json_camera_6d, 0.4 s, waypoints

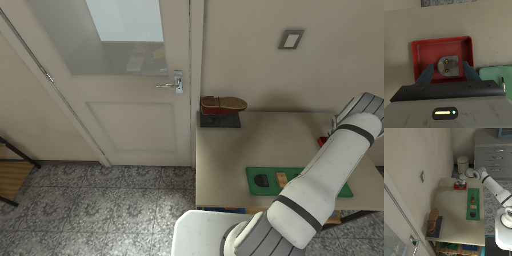R 733 110 916, 42 59 69, -2 77 -64, 72. Base. Head 5 50. Camera 820, 0 -64 -77
{"arm": {"position": [0.733, 0.110, 0.916], "rotation": [0.908, -0.253, -0.333, -0.022, 0.766, -0.643], "gripper": 0.072}, "base": [0.000, 0.000, 0.000], "head": [0.081, 0.880]}

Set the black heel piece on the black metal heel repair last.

{"arm": {"position": [0.647, 0.111, 0.870], "rotation": [0.892, -0.447, -0.068, 0.301, 0.700, -0.648], "gripper": 0.076}, "base": [0.000, 0.000, 0.000], "head": [0.082, 0.877]}
